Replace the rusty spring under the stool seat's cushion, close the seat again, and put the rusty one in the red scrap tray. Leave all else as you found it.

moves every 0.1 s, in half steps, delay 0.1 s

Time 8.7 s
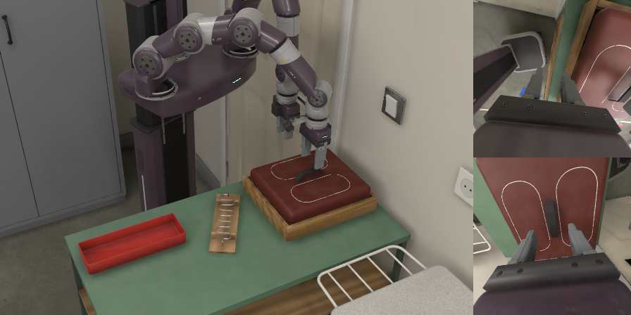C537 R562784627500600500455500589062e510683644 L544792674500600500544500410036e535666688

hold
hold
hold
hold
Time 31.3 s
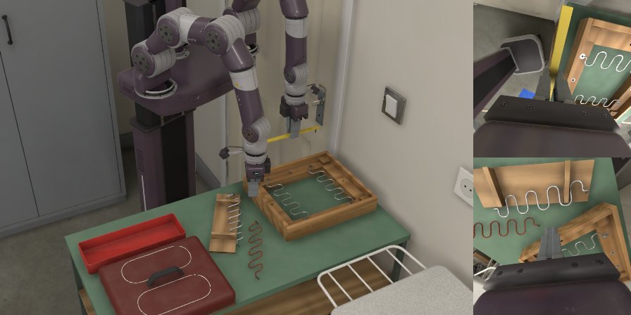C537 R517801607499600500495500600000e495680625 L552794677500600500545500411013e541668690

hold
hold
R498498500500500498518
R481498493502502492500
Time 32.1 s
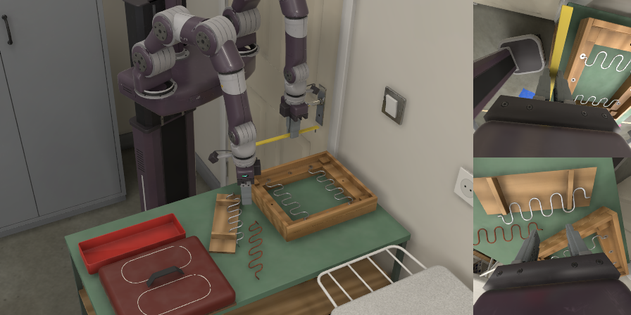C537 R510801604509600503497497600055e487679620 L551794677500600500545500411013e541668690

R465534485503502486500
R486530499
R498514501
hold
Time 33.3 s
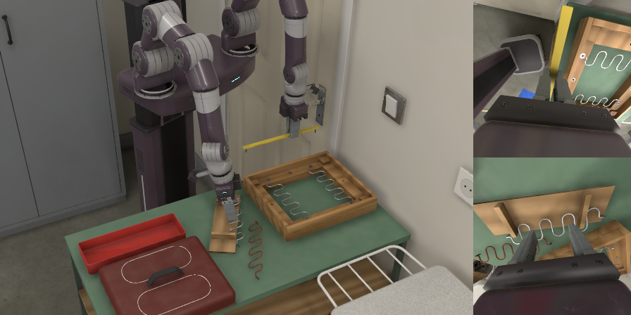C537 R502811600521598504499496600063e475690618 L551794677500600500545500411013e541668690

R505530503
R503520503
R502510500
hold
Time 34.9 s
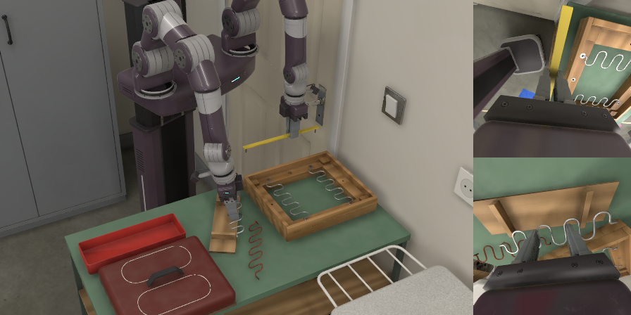C537 R504809600522598503500497600053e476689620 L551794677500600500545500411013e541668690

R568468535497484512500
R584488543496482516500
R592494545496482517500
R592496545494482515500
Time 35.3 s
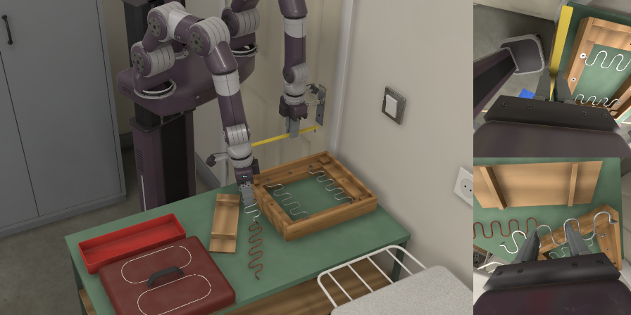C537 R516801606514599502491499600053e489680623 L551794677501600500545500411013e541668690

R590496543495482513500
R590496543495482513500
R590498543494480515500
R591498541492480515500
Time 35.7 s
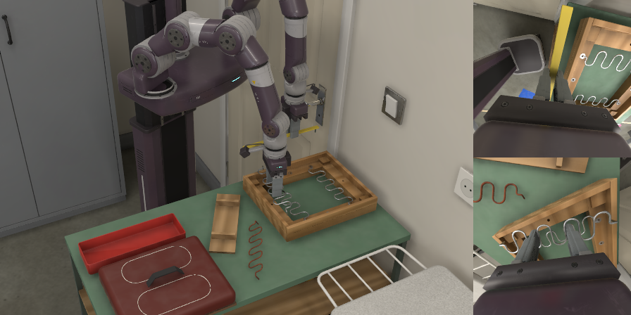C537 R535801615501600500477500597053e504683632 L551794677500600500545499411013e541668690

R591500541492482515500
R587506540495484513500
R575516537495484511500
R546532524
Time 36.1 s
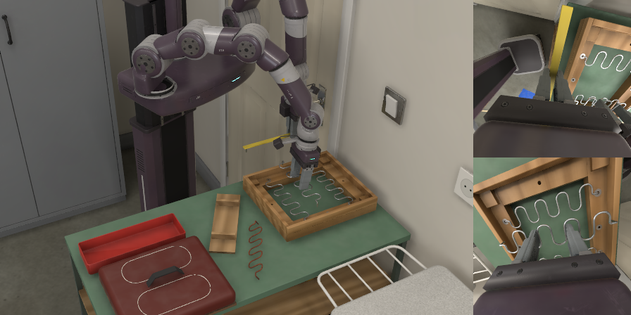C537 R555801624489599495464501593053e515695642 L552794677500600500545499411013e541668690

R517542508500496500500
R500530500
R496514499
hold
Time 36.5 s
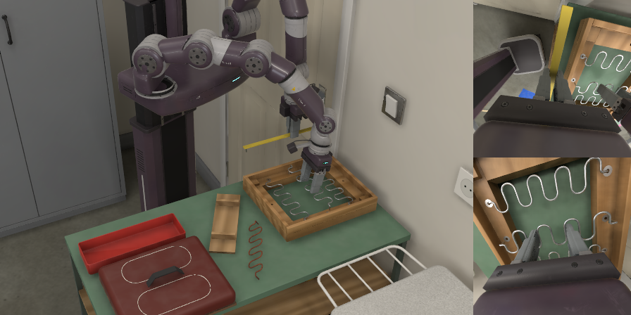C537 R562809627487599493460501591053e518707645 L551794677500600500545500411013e541668690

hold
hold
hold
R496498499
R494498499
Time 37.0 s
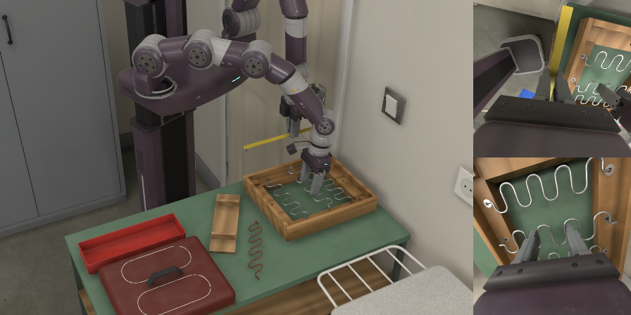C537 R562809627487599494460501591053e518707645 L551794677500600500545500411013e541668690

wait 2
R498496500
hold
R498498500
R500504502496500501500
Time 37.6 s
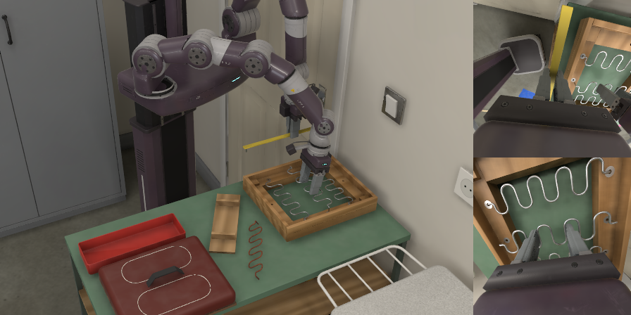C537 R561809626487599494460501591053e518707645 L551794677500600500545500411013e541668690

R500510502493502502500
R498512501
R498510500
R498506500
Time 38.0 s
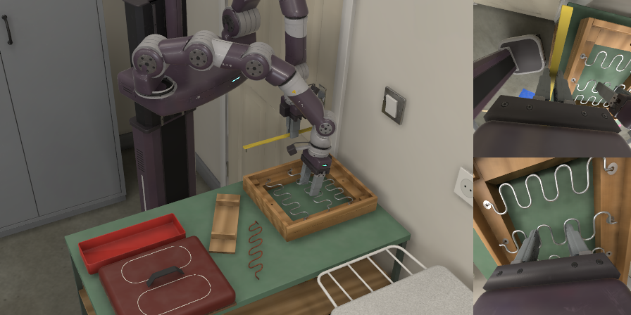C537 R561811626486599491460503592053e519710646 L551794677500600500545500411013e541668690

R498502500
R498500500
hold
hold
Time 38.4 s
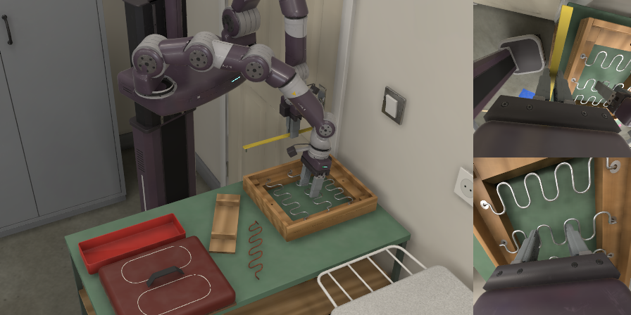C537 R561812626486599491460503592053e519711646 L551794677500600500545500411013e541668690

R498510500
R498520501500500500510
R498516500
R498504500
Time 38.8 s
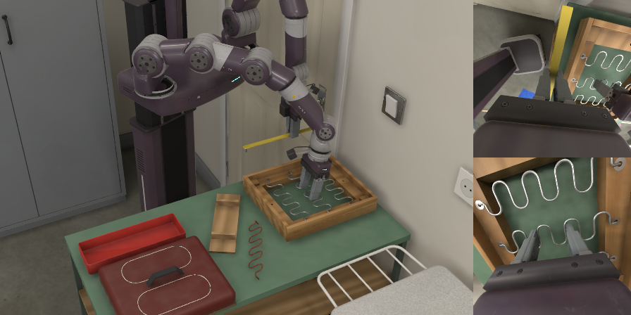C537 R561815626485598491460502592063e519713646 L551794677500600500545500411013e541668690

hold
R496494501
R496476501
R496456499
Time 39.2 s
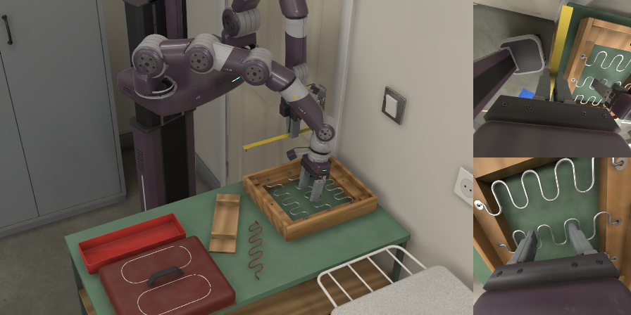C537 R561815626485599491460502592063e519714646 L551794677500600500545500411013e541668690

R491436494
R479426485502498499500
R456444460503498495500
R434470441506498493500 L499498498
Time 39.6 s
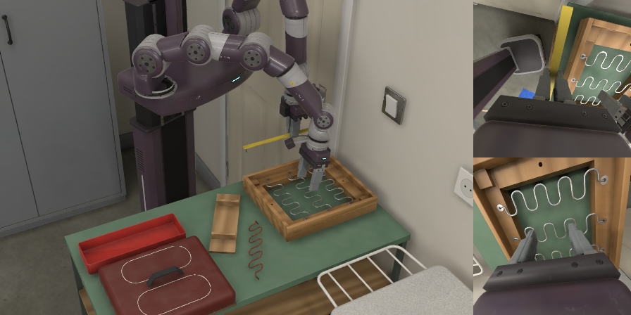C537 R559802624487599492460503591063e517701645 L552794677500600500545500411013e541668690

R423488430505498495500 L505500481
R421492427505498495500 L514502460
R423494428506498493500 L528506435
R423494428504496493500 L537510416
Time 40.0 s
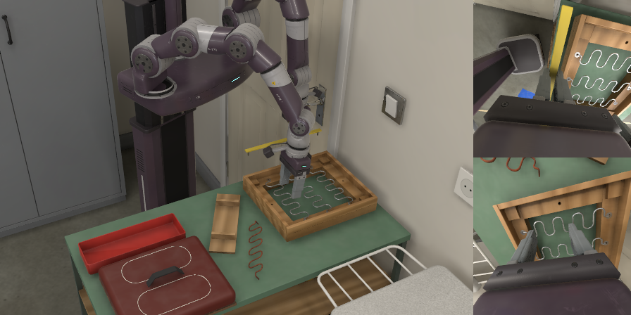C537 R543800609492600495458501591063e509690634 L554795671500600500545500411013e541670688

R423494428504496493500 L539510407
R423494428504498493500 L540508403
R423494430505498495500 L543508401
R423494430503498497500 L542512405
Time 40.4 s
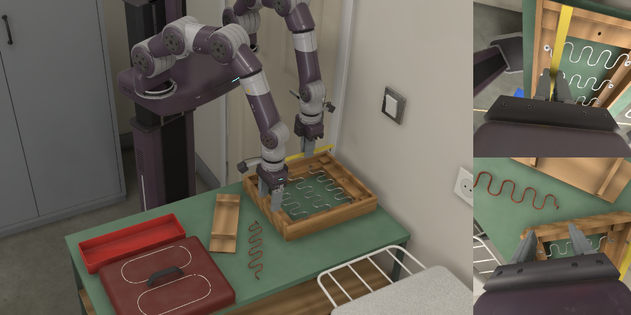C537 R526799594499600499456501590063e498685622 L562798651500600501545501411013e543677680

R424494430 L538520413
R423494430500500500500 L533532426
R423494430 L519542455
R423494428500500500500 L508546483
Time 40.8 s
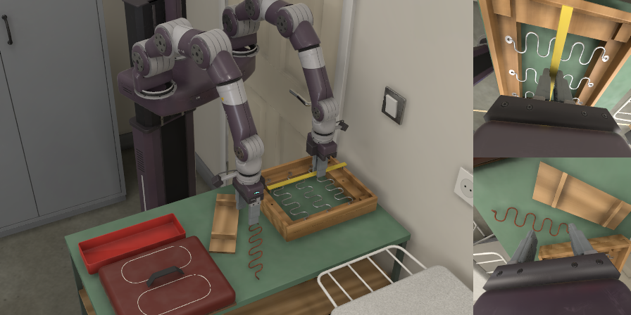C537 R510798579500600500456500590063e487683612 L570804633500600501545501411013e546690672

R423494430 L500530500
R423494430 L499510504
R423492428
R424494430 L500500502
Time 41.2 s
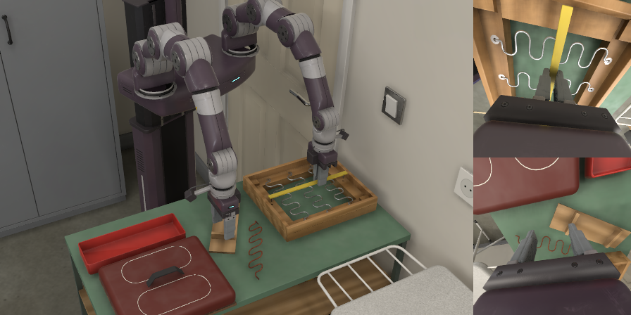C537 R493797563501600501455500590063e475684603 L570809632500600500545500411013e547696670

R425494428
R424494426
R425494428
R424494430
